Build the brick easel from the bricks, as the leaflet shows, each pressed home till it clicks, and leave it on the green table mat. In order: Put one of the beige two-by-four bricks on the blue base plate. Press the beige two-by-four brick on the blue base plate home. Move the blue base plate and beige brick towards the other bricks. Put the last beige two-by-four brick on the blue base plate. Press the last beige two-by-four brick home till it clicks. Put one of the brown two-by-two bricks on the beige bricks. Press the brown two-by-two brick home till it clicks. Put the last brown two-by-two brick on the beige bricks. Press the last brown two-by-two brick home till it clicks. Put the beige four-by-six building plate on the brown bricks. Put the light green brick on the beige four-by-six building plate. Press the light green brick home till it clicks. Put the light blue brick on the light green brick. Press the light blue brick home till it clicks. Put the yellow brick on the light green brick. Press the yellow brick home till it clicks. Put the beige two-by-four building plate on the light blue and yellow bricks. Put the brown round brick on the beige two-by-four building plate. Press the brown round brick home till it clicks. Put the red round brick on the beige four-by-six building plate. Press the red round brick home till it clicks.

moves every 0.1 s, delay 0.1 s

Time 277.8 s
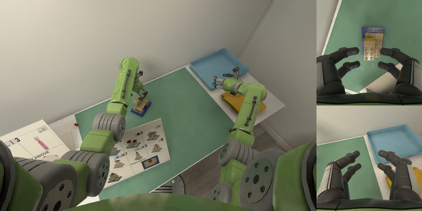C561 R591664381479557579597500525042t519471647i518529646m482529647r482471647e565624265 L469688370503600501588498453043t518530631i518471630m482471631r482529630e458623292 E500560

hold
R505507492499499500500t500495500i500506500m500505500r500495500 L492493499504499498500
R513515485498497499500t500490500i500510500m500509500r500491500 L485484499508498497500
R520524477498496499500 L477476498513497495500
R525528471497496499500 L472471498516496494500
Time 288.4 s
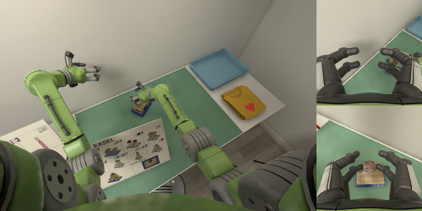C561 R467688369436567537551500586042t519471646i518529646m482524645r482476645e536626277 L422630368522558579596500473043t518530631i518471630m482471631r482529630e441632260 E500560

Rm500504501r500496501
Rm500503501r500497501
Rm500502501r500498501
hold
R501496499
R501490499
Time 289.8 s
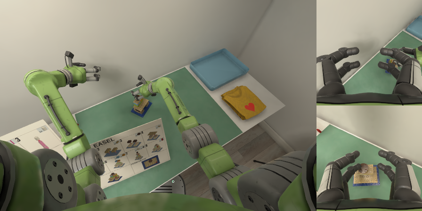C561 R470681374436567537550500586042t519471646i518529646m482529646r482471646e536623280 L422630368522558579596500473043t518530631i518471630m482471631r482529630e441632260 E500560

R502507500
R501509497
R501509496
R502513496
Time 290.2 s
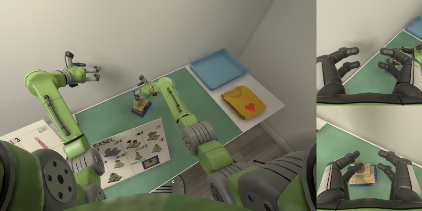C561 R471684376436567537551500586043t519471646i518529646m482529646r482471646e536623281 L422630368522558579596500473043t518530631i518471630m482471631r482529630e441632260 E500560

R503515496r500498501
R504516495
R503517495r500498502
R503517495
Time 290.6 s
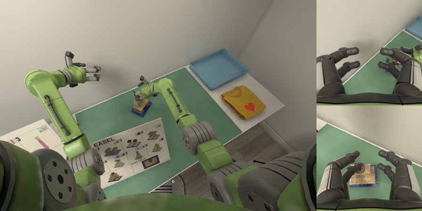C560 R471685377435566538551500586043t519471646i518529646m482529646r482471645e536624283 L422630369522558579596501473043t518530631i518471630m482471631r482529630e441632261 E500560

R503514495
R502508496r500498503
R501501497
R500495498
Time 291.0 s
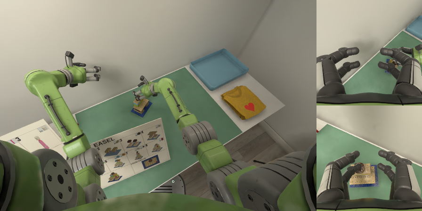C561 R471685377435566538551501586043t519471646i518529646m482529646r482471646e536624283 L422630369522558579596500473043t518530631i518471630m482471631r482529630e441632261 E500560

R502489494r500497502
R506483487
R511484476r500501499
R516488468
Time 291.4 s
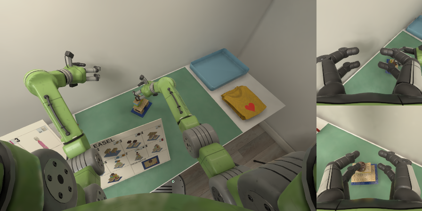C561 R472682374436567537551501586043t519471646i518529646m482529646r482469648e538623278 L422630368522558579596500473043t518530631i518471630m482471631r482529630e441632260 E500560

R514493472
R508497486
hold
R500500500
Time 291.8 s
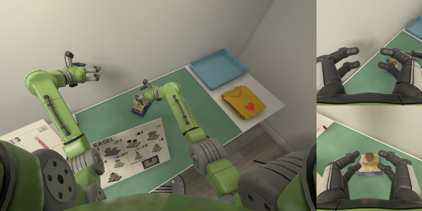C561 R477678364436567538551500586043t519471646i518529646m482529646r482471647e541625268 L422630368522558579596501473043t518530631i518471630m482471631r482529630e441632261 E500560

hold
hold
R501499498
hold
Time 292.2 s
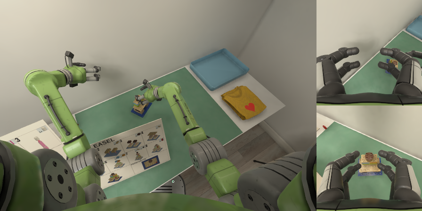C561 R477678364436567537551500586043t519471646i518529646m482529646r482471647e542625267 L422630368522558579596500473043t518530631i518471630m482471631r482529630e441632260 E500560

R502500498
hold
hold
hold
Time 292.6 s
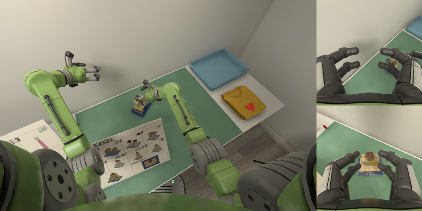C561 R477678364436567537551500586043t519471646i518529646m482529646r482471647e542625267 L422630368522558579596501473043t518530631i518471630m482471631r482529630e441632260 E500560

hold
hold
Lt500505506i500494506m500495506r500506506
Lt500515513i500481514m500481514r500519514
Lt500531515i500466515m500466515r500534515
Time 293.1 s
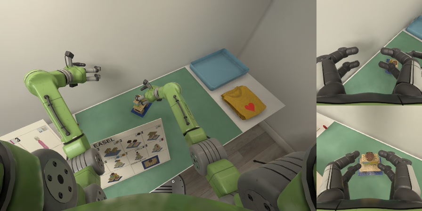C561 R477678364436567537551500586043t519471646i518529646m482529646r482471647e542625267 L422630368522558579596500473046t518531632i518469632m482469632r482531632e441632260 E500560

Lt500533510i500464509m500464509r500536509
Lt500525502
Lt500513499m500490499r500510500
hold
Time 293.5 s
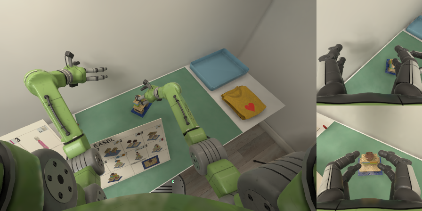C561 R477678364436567537551500586043t519471646i518529646m482529646r482471647e542625267 L422630368522558579596500473126t518570647i518427647m482428647r482573647e441632260 E500560

hold
R510502504501504501500 L495508496497500500500t500495500i500502500m500502500r500497500
R521506510501509501500 L489519493494500501500t500487500i500508500m500508500r500492500
R532511515501513501500 L483529491490501503500t500488500i500511500m500512500r500489500
R540513518502516502500 L479536488487501504500t500491500i500511500m500511500r500490500
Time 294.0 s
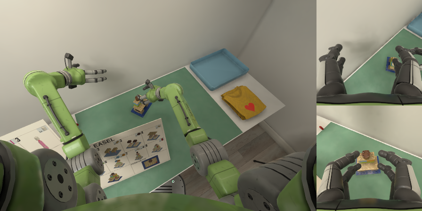C561 R482679366438566542556500583043t519471646i518529646m482529646r482471647e543626267 L419634367521561576596500473121t518567647i518430647m482430647r482569647e441632260 E500560

R546515518502518502500 L476540486486501504500t500495500i500510500m500511500r500490500
R549515517502519501500 L475541485486501504500t500496500i500510500m500511500r500490500
R551514515502519501500 L475540485485501505500t500496500i500510500m500511500r500490500
R552514512502518501500 L474540484485501505500t500494500i500510500m500511500r500490500
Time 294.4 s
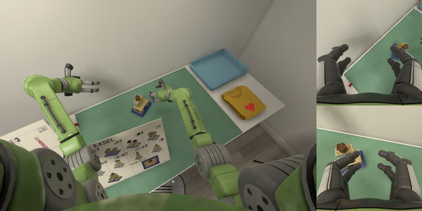C561 R500685374449564557574500567043t519471646i518529646m482529646r482471647e546629264 L409652362519576562596500471097t518557647i518444647m482445647r482556647e437632262 E500560

R552513510502518501500 L473539483485501505500t500493500i500510500m500511500r500490500
R552513508502518501500 L473539483485501505500t500492500i500511500m500511500r500489500
R554512505502517500500 L473538482484501506500t500492500i500511500m500512500r500489500
R554512503502516500500 L472537482485501506500t500492500i500512500m500510500r500489500
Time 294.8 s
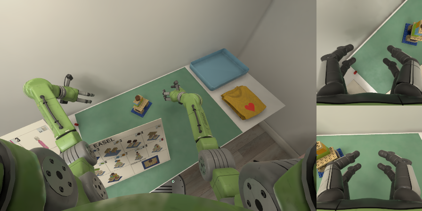C561 R520690379462562568587501549043t519471646i518529646m482529646r482471647e550631261 L399667355515587546595500469079t518550647i518455647m482457647r482545647e433631267 E500560

R554512500503516500500 L471536481485501506500t500492500i500505500m500505500r500495500
R554512498503516500500 L471536481484500506500t500491500i500505500m500503500r500495500
R552512497502515500500 L470536480484501506500t500500499i500503499m500503499r500497499
R548510496502513500500 L470534480485501506500t500492498i500517496m500515496r500484496
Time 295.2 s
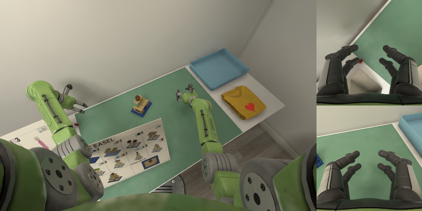C561 R545696380480559578597500525043t519471646i518529646m482529646r482471647e552633258 L384686346508597522595499468056t518538647i518466647m482467647r482534647e427630272 E500560

R539508496501511500500 L473533483487501506500t500497500i500502500m500501500r500498500
R528506497501508500500 L479531486489500505500t500495501
R514502499 L488526491494500503500t500498501
R505501498 L496520497498500502500i500497500
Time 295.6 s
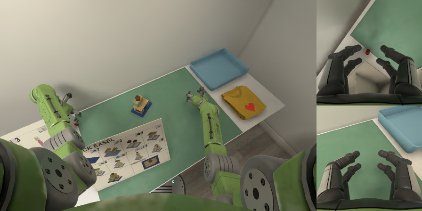C561 R562700379492557581600500510043t519471646i518529646m482529646r482471647e554634258 L373701339502600502594499466045t518533647i518472646m482472646r482528646e421627278 E500560

R501499498500501500500 L500511499r500501500
hold
R501500499
hold
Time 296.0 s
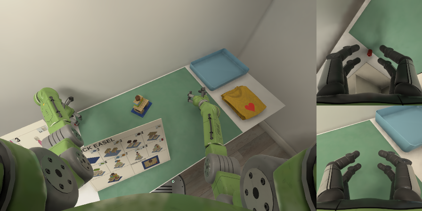C561 R563700379493557582600500508043t519471646i518529646m482529646r482471647e554634257 L371707338500600500594500466046t518531647i518469646m482470647r482531647e420628280 E500560

hold
hold
hold
R500499500 L501499499
L502499500
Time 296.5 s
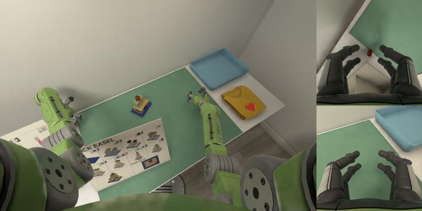C561 R563700379493557582600500508043t519471646i518529646m482529646r482471647e554634257 L371707338500600500594500466046t518531647i518469646m482470647r482531647e420628279 E500560

R500499500
hold
hold
hold
L501508498t500494500i500505500m500506500r500494500
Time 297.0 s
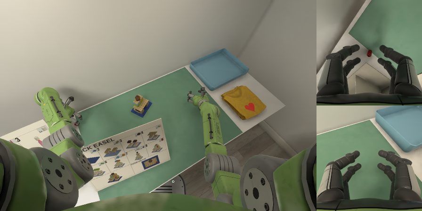C561 R563700379493557582600500508043t519471646i518529646m482529646r482471647e554634258 L372707338500600500594500466046t518531647i518469646m482470647r482531647e420628280 E500560

L502518498t500488500i500511500m500511500r500488500
L502521498t500487500i500512500m500512500r500487500
L501517499t500488500i500512500m500512500r500488500
L500509499t500494500i500505500m500505500r500494500
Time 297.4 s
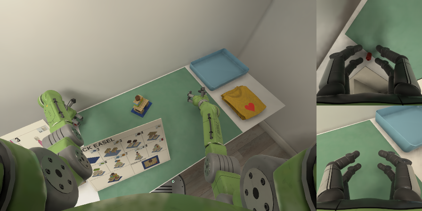C561 R563700379493557582600500508043t519471646i518529646m482529646r482471647e554634258 L372713338500600500594500466027t518520647i518478647m482479647r482521647e419628281 E500560

Lt500497500i500505500m500505500r500496500
L501499499t500496498i500505498m500505498r500494498
Lt500499500i500503500m500502500r500498500
hold
